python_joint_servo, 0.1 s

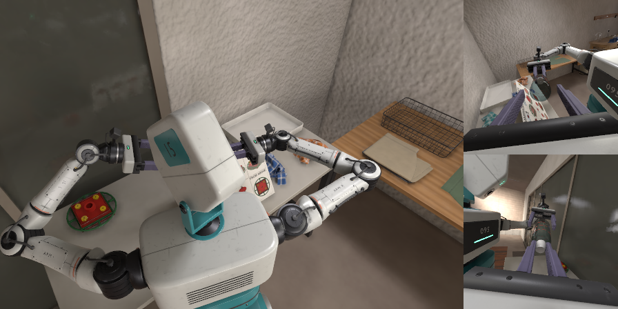R joints 112 80 -110 121 4 50 90, 361 -107 406, 0 100 0, 100 0 0, 25. L joints 84 55 -50 118 -49 57 -24, 361 21 449, 0 -94 -35, -100 0 0, 85. Torso joints 400. Base. Camera -359 70 1120, 69 -23 -69, -32 -95 0
right.servo_j([1.958, 1.396, -1.914, 2.109, 0.078, 0.871, 1.569])
right.gripper.move(0.025)
left.servo_j([1.462, 0.954, -0.877, 2.060, -0.850, 0.997, -0.425])
left.gripper.move(0.085)
torso.move(0.400)
base.move(0.000, 0.000, 0.000)

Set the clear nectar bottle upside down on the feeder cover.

right.servo_j([1.958, 1.396, -1.914, 2.109, 0.080, 0.871, 1.567])
right.gripper.move(0.000)
left.servo_j([1.470, 0.901, -0.921, 2.079, -0.921, 0.940, -0.380])
